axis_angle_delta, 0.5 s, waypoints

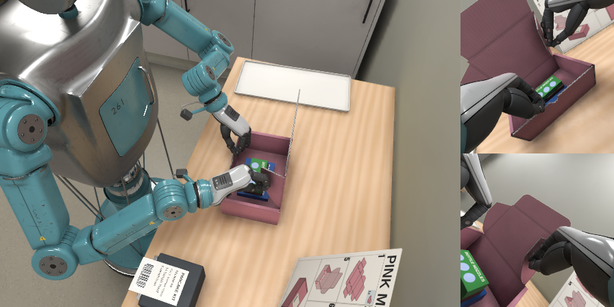R 515 -91 149, 61 38 -69, 58 38 72, 0, tips 14 39 124, 21 48 125, 5 51 125. L 413 33 90, 3 -17 -99, -100 5 -4, 0, tips 15 -46 123, 22 -53 125, 4 -50 126. Base. Camera 568 -504 848, -17 56 -81, 96 29 0

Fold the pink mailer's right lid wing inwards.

right position: 4.5 3.0 -0.1; rotation: -0.41 0.55 0.73 0.2; thumb: 0.1 0.5 -0.1; index: 0.0 0.2 0.0; middle: -0.1 0.0 0.0
left position: -0.2 0.0 -1.3; rotation: 0.36 0.93 -0.04 1.0; thumb: 0.1 -0.3 -0.1; index: -0.1 0.5 -0.2; middle: 0.0 0.4 -0.1
base: 0.0 0.0 0.0
